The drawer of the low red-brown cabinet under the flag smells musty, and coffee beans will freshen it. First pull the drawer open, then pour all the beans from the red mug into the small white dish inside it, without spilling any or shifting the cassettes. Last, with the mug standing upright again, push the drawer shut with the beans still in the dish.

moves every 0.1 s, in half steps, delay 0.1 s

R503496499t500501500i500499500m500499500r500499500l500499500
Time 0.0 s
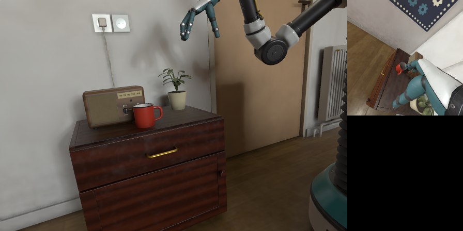C513 R528475428500600500403500477096t515488623i521606624m504606625r487607622l472604602e596491443

R497502498502496501500t500512501i500488501m500488500r500488500l500491505
R489510495503490502500t500512501i500486501l500492504
R476526489505482503500t500514501i500487500m500488500r500489500
R464540486506474506500t500513500i500488500m500488500r500488500l501489503
R457550482509468508500t500512500i500488500m500488500r500488500l500487502
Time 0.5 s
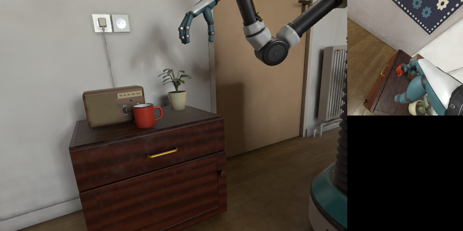C513 R525477428499600502404499470077t515501624i521591625m504594625r488594622l472594607e596492442

R454554480512464508500t500512500i500488500m500488500r500489500l500488501
R457552477512462508500t500511500i500488500m500488500r500488500l500493499
R460550477512462508500t500510500i500490500m500488500r500488500l500492499
R462550478513462506500t500508500i500495500m500495500r500495500l500497500
R463550476513462506500t500502500i500497500m500495500r500495500l500496500
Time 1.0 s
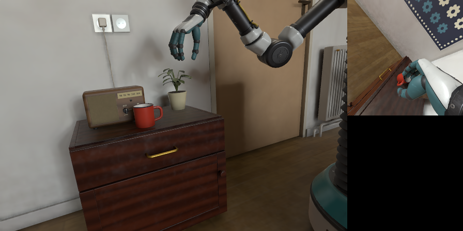C513 R514491423492599509418498443039t515519625i521572625m504574625r488575622l473577609e597494438

R466548476513462506500t500503500l500497500
R467548474513462506500t500505499i500496499m500497499
R469546475516462505500t500501500i500499500m500499500
R471546474516462505500t500501500i500501500
R473546475515462507500t500499500
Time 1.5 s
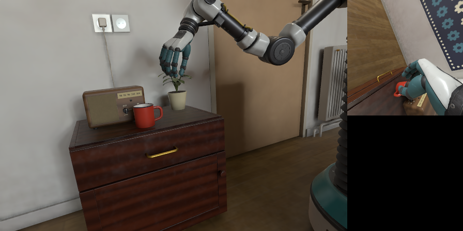C513 R503505417483597517444505417029t515525624i521568625m504569625r488570622l473572609e594492430

R476546475513462506500i500501500
R477544476513462506500
R478544474513464506500
R480544475515464507500
R482544476515462507500
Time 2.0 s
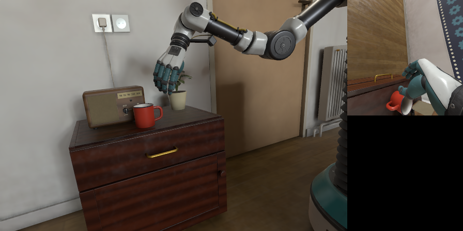C513 R496518411472594521473513405030t515524624i521569625m504569625r488570622l473572609e590488424

R485542476515462507500
R486540477515462507500
R491542477515462507500
R492540478515462507500
R495540478513462509500
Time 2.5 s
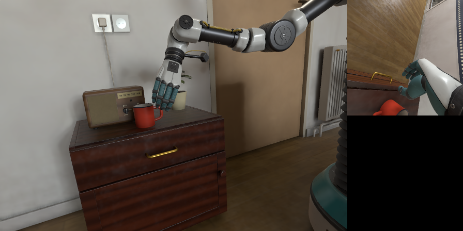C513 R492528406461590522501524403030t515524624i521569625m504569625r488570622l473572609e586482417

R498538477512464508500
R502536482512464508500
R504530483512466508500
R507524485510472506500
R509516489508480505500
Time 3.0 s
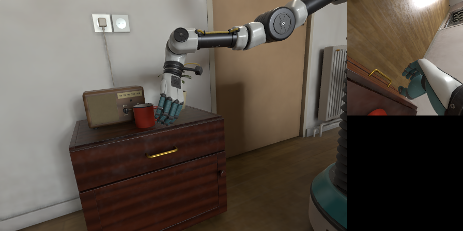C513 R490539401449585517528535411030t515524624i521569625m504569625r488570622l473572609e582475413

R508506495505488503500
R507500497
hold
hold
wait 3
R507504500e500514500
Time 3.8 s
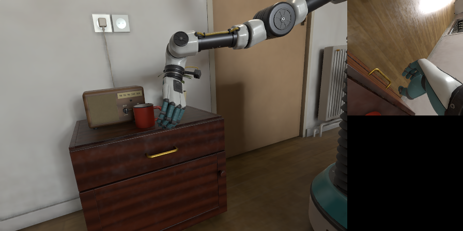C513 R490542400446583515536539415030t515524624i521569625m504569625r488570622l473572609e581472411

R509524501e503548502
R509548501501500498500e503580502
R506560502e503596502
R503554499e501596503
R503540499500500500500e501592503
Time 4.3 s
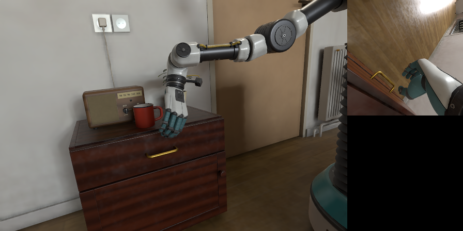C513 R491551400447583515537539415030t515524624i521569625m504569625r488570622l473572609e583486412

R503532499e501590503
R503526499e500590504
R498510499501500503500e496582502
R497490498
R498484499
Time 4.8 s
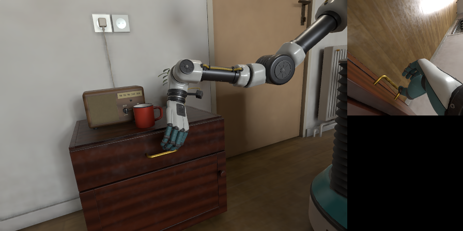C513 R491561400447583515537539415030t515524624i521569625m504569625r488570622l473572609e584510412

R500486500499500502500
hold
hold
R501510503
R499520509
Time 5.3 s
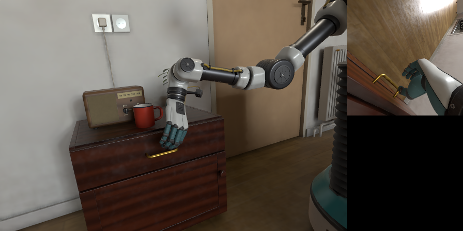C513 R490559400446583515536539415030t515524624i521569625m504569625r488570622l473572609e583511413

R499532513500502500500
R497534515
R499534513
R497530512
R498528511
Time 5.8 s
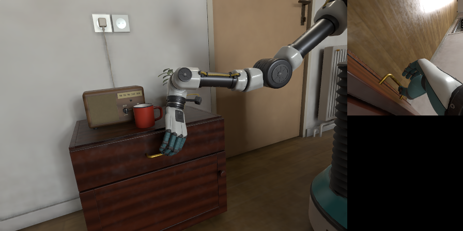C513 R489567403446583515536539415030t515524624i521569625m504569625r488570622l473572609e582511414

R498524511
R501522510
R501516510
hold
hold
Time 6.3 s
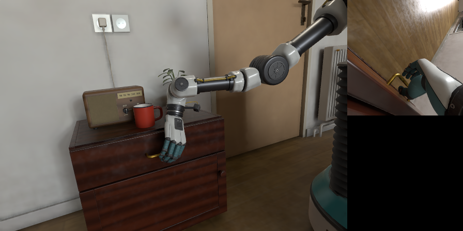C513 R488574405446583515536539415030t515524624i521569625m504569625r488570622l473572609e580508415

hold
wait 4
R507492497
hold
R506494499
hold
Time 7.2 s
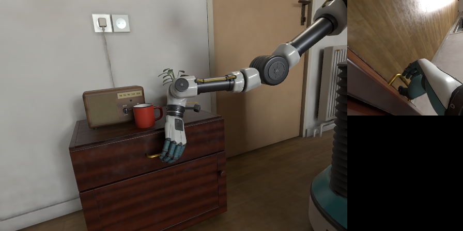C513 R488574405446583515536539415030t515524624i521569625m504569625r488570622l473572609e581508415

hold
Rt500504500i500496500m500495500r500494500l500495500
hold
Rt500504500i500496500m500494500r500494500l500495500
Rt500504500i500495500m500494500r500494500l500495500
Rm500495500r500494500l500495500
Rt500503500i500495500m500494500r500494500l500495500
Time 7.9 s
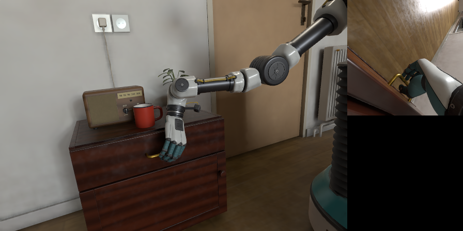C513 R488574406446583515536539415019t515529624i521564625m504562626r488562622l473566609e581508415

Rt500503500i500495500m500494500r500494500l500495500
Rt500504500i500495500m500494500r500494500l500495500
Rt500504500i500495500m500494499r500494500l500495500
Rt500504500i500495500l500495500
Rt500504500i500495500m500497500r500499499l500495500
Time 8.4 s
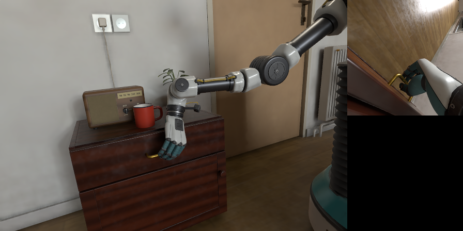C513 R488574406446583515536539415006t515534624i521557625m504553625r487553622l472558609e581508415

Rt500501500i500498500m500499500r500498499l500494500
Rt501516495i499493497m500496498r501496498
Rt503529487i499487493m501493495r501495498
R504494498t505536481i499484491m501491494r501494497
R508494491i499488493
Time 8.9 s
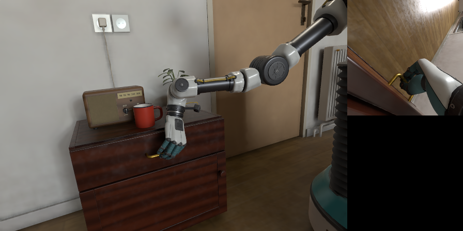C513 R488574406446583515536539415000t515538624i520548623m504551625r487553622l472550609e580508415

R511494483i499488494m500490495l500499500
R513494480r501494497
R511492483
R509492487t505533483i498487494m501489495
R508492488r502494498
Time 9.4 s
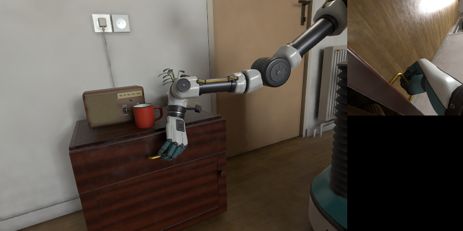C513 R489574404446583515536539415000t514540623i521547623m503551625r487555622l472549609e582510414

R508492488
R508492488t506534482i498486493m502489494
R508492488i498485493m503488494
R505492489
R505492489
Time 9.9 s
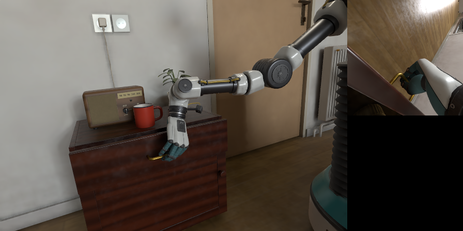C513 R490574402446583515536539415000t514540623i522547624m502550626r488556622l472549609e583511413

R506492490
R508492488i497485492
R508492488
R508492488
R506492490
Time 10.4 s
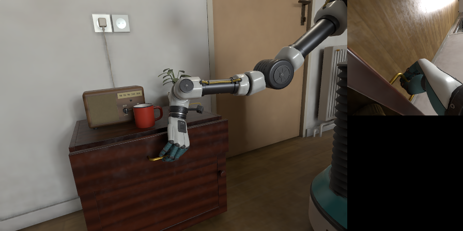C513 R491574400446583515536539415000t514540623i522547624m506549625r488556622l472549609e583511412

R508492488
R509492482
R514492471
R520492458
R527492444
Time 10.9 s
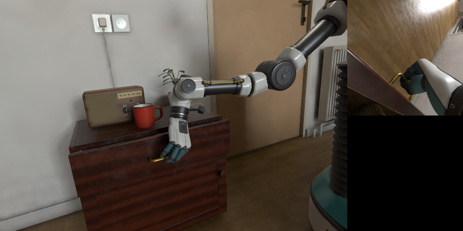C513 R492574398446583515536539415000t514540623i522547624m506549625r488556622l472549609e585513411

R532492432
R535492423
R535492420
R536492418
R536492418
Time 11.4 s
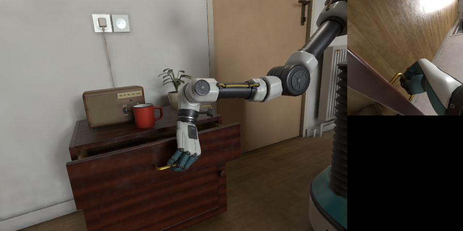C513 R498574385446583515536539415000t514540623i522547624m506549626r488556622l472549609e591517402

R537492417
R535492420
R531492430
R526492441
R521492456
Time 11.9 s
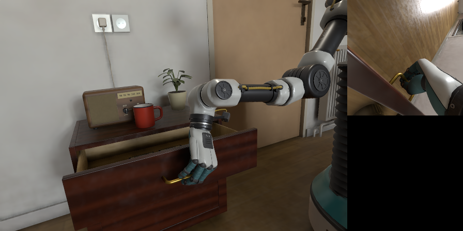C513 R506574365446583515536539415000t514540623i522547624m506549625r488556622l472549609e597519391

R515492469
R509492482
hold
hold
hold
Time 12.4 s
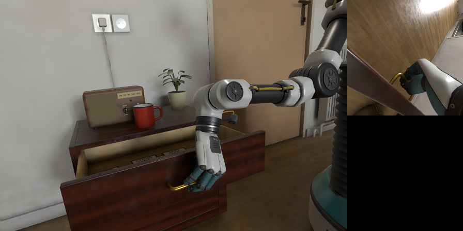C513 R508574359446583515536539415000t514540623i522547624m506549625r488556623l472549609e599518388

Rt504525489i498489495m499492496r500495498
Rt501508498i499497499m500498499r500499499
Rt500499500i499502500m501501500r500501500l500501500
Rt500497500i498504500m501503500r500504500l500504500
Rt500495499i500508500m501507500r500505500l499506500
Rt500486500i501516501m500516500r501508499l500519500
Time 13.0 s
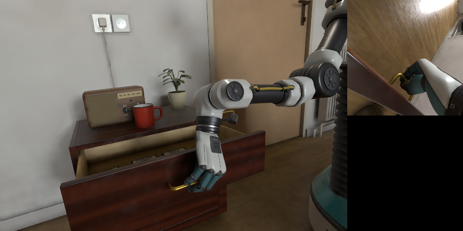C513 R509574358446583515536539415000t514537624i522549624m506551626r488557622l472550609e600518387

Rt501484500i500515501m498515499r500509499
Rt501491501i499510501m498511499
Rt501500501m498504500
Ri499502500
R503492499t500503500
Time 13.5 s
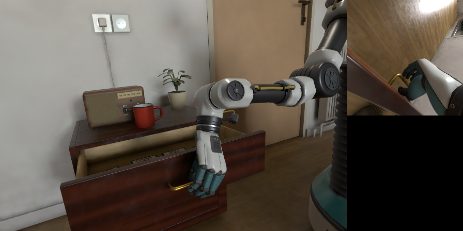C513 R509574358446583515536539415029t515523624i522566625m505568625r488568621l472569609e600518387

R503478495
R503462488497502501500
R501446484494508498500
R497438486488514497500
R490436489481520497500
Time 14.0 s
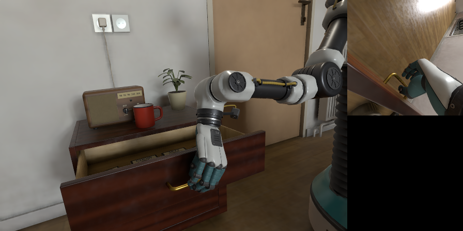C513 R509568356447583515534537414026t515526624i521567625m504568626r488568621l472569609e600518386

R488440492477526495500
R485444493474530495500
R485448493474532495500
R489454495478532498500
R491458496481530497500
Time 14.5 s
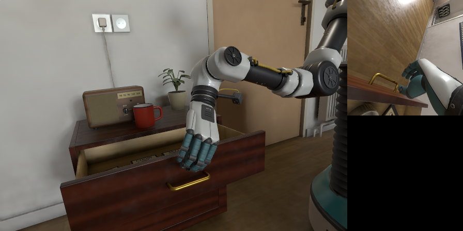C513 R506554354453588509514518403026t515526624i521567625m504568626r488568621l472569609e598517387

R494468498485522497500
R496476500491514499500
R498488499496508500500
hold
R503496499
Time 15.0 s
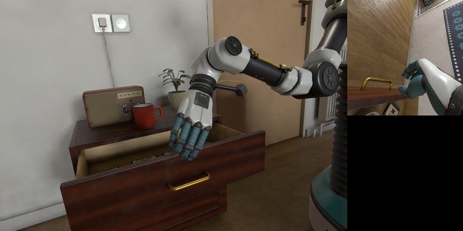C513 R504548354456589507498507400026t515526624i521567625m504568626r488568621l472569609e599518387

hold
Rt500499500i500502500m500501499r500501500l500502500
R500494500499502502500t500487500i500513500m500513499r500512500l500514500
R498490503496508500500t500475500i500525500m500524500r500519501l500521499
R493482507491516499500t500468500i500533500m500532501r500531501l499525496
R490476512487524499500t500475499i500525499m500524500r500526500l501518494
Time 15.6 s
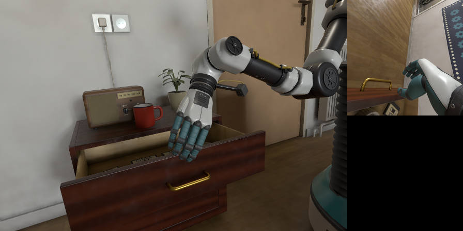C513 R504547354456590507495505400051t515514625i521580626m504581625r487579622l472583610e599518388

R488472516484530499500t500485498m500515499r500517499l501511495
R486470517482532498500r500507499l500507496
R485468519479534499500
R486472522479534499500
R487474525479534499500
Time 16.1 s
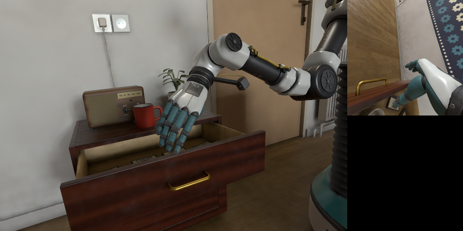C513 R500541358459591504470491405096t515488623i521605624m504606625r487606622l472603602e600520390

R487476527482536498500
R487476527482536498500
R487476527479534499500
R488478530479534499500
R488480533479534499500
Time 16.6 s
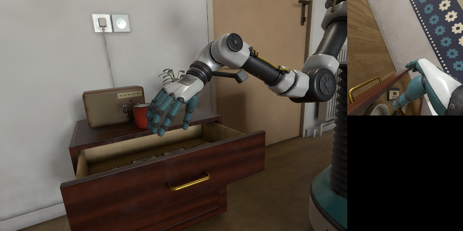C513 R497536364462592501446478419096t515488623i521605624m504606625r487606622l472604602e601522393

R488480533481534500500
R488480533481534500500
R490480534479534499500
R489482536478534500500
R491482537478534500500
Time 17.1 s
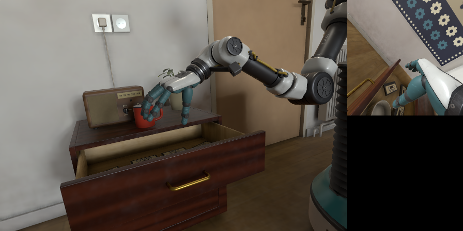C513 R494532372462593496425467443096t515488623i521605624m504606625r487606622l472604602e602525396

R491482537478534500500
R491482537478534500500
R491484537480532501500
R491484540480532501500
R491482540478534500500
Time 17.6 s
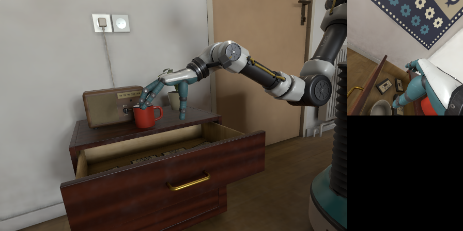C513 R490528382460591489412458478096t515488623i521605624m504606625r487606622l472604602e603526399

R491482540478534500500
R492484538477534502500
R493486541477532502500
R493486541477532502500
R493486541479532503500
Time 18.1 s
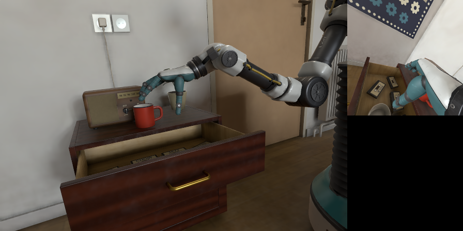C513 R488525392455588483411457512096t515488623i521605624m504606625r487606622l472604602e603528402

R494488539479534503500
R496490540477534502500
R496490540477534502500
R494488539479532503500
R495488537478532505500
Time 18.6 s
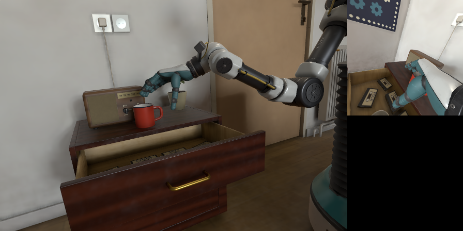C513 R486523402448583480420461545096t515488623i521605624m504606625r487606622l472604602e603528406

R495490537478534505500
R495490537478534505500
R495490537478534505500
R497492538478532505500
R498494537480532506500
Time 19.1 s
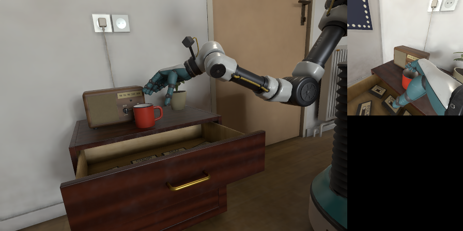C513 R484521412440577481438470573096t515488623i521605624m504606625r487606622l472604602e600527408

R498494537480532506500
R497494534478534508500
R497494534478534508500
R498494532478534508500
R498494532481532507500
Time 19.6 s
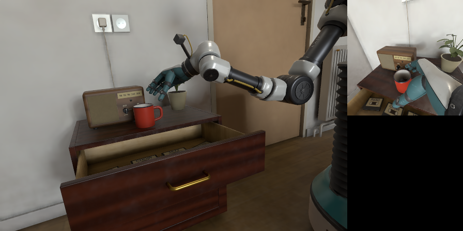C513 R482521420431571484460482590096t515488623i521605624m504606625r487606622l472604602e598525410

R499496531481532507500
R500496529481530507500
R501496524486524507500
R501496517490518505500
R502496508494512501500
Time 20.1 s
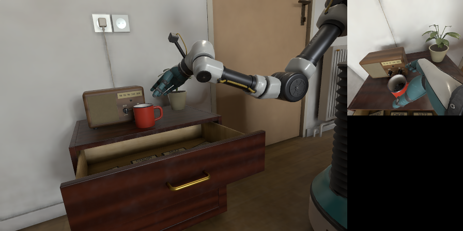C513 R481520429424564493489497599096t515488623i521605624m504606625r487606622l472604602e594523412

hold
R503496499500500500500
hold
hold
hold
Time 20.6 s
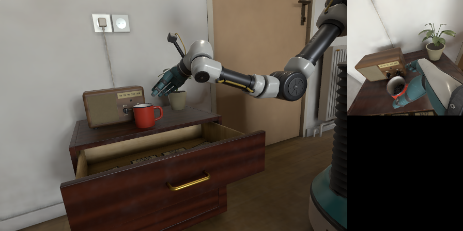C513 R481520431423563495494500600096t515488623i521605624m504606625r487606622l472604602e594522412

hold
R500496500
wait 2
R499496497
R489504498500502500500
R476514497499504502500
R468528498
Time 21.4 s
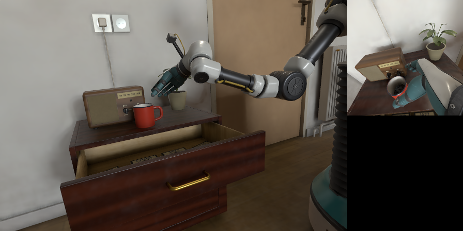C513 R480521431423563495494500600096t515488623i521605624m504606625r487606622l472604602e593522412

R465536499501502503500
R472542499
R478542498
R485538497
R489532498
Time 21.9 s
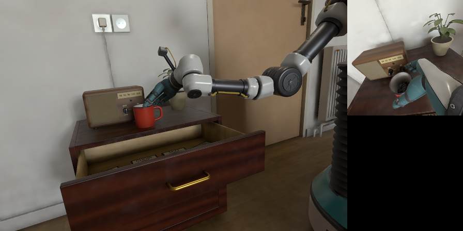C513 R472531430422562497496500600096t515488623i521605624m504606625r487606622l472604602e589518411

R493526500
R496518500500500500500
R500510500
R501500498
hold
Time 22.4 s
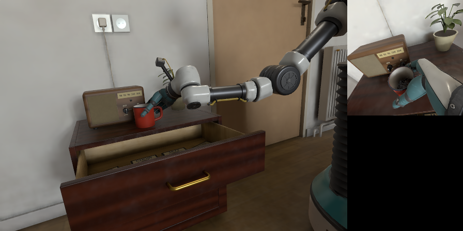C513 R470538430422563497496500600096t515488623i521605624m504606625r487606622l472604602e588517412

hold
hold
Rt500510501i500495501m500495500r500495500l501497502
hold
Rt500508501i500493501m500495500
Rt500506500i500495500m500495500r500496500
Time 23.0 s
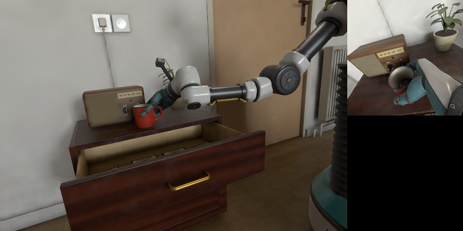C513 R470538430422563497496500600091t515496624i521601625m504603625r487602622l472602603e588517411

Rt500506500i500496500m500495500l500499501
Rt500505500i500497500m500495500r500496500
Rt500506500i500496500m500495500r500496500l500498501
Rt500507500i500496500m500495500r500496500l500496502
Rt500502500i500501500m500495500r500496500l500495502
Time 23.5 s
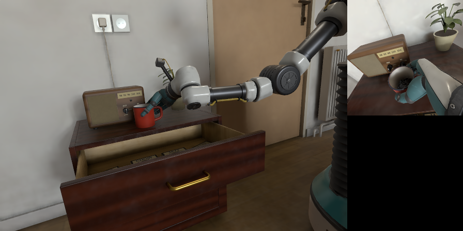C513 R470538430422563497496500600074t515505624i521593626m504594625r487596622l473598605e588517411

Rm500495500r500496500l500495502
Rt500505500i500498500m500499500r500494500l500494502
Rt500515500i500492501m500497500
Rt501524499i499488501m500495500
Rt501525498i499487501m500493500
Rr500497500
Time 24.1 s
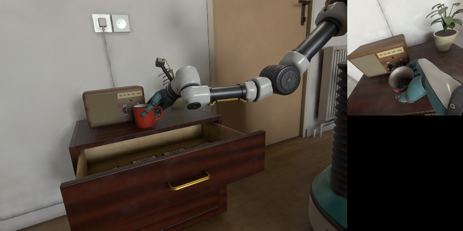C513 R470538430422563497496500600071t515507624i521593626m504592625r488589622l472590608e588517411

hold
hold
R503478499t501530495i500483500m500490499r500496500l500499501
R502462497503498499500t501532495i500482500
R502446489508488498500l500498501
R505448482512480496500t500533494r501496500l501497501
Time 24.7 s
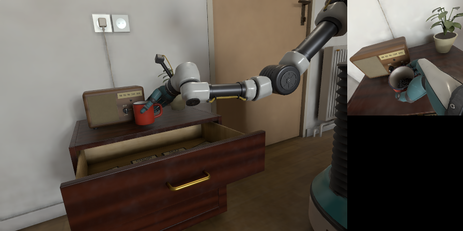C513 R470534430422563497494499600070t516508625i521592626m504592625r487588622l472591609e588516411

R507458478518474495500
R507470474520470494500t499533494m501491500l501499500
R507482471523468494500
R507486471523468494500
R507488471522468495500
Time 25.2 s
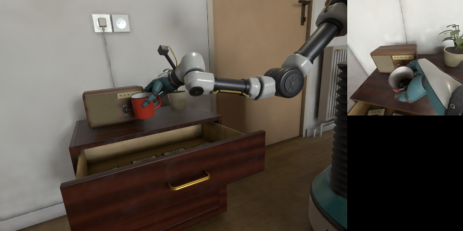C513 R471527423428568489470483594069t517507625i521592626m504591625r488587622l473588609e591519411

R507490471522468495500
R508494469522468495500t497534494r500497500l500502499
R508494469524468496500
R509496468525468495500
R509496468525468495500t496534494
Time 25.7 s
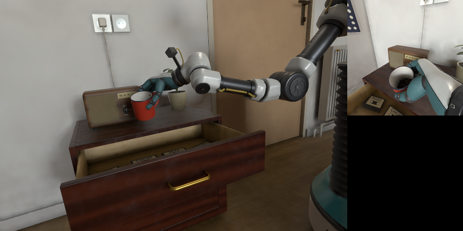C513 R472526416435574484445468577070t517507625i521592626m504591625r487587622l473588609e594523411

R509498468522470495500
R508502469522470495500
R509502468523470494500
R507504467525468495500t495534494l501502499
R507506467525468495500
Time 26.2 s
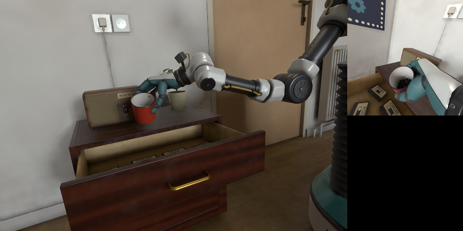C513 R474528408443581484426458552070t517507625i521592626m504591625r487587622l473588609e597524409

R507510467523468494500
R509510468523468494500
R508514469523470494500
R508518469523470494500
R508520469522468492500
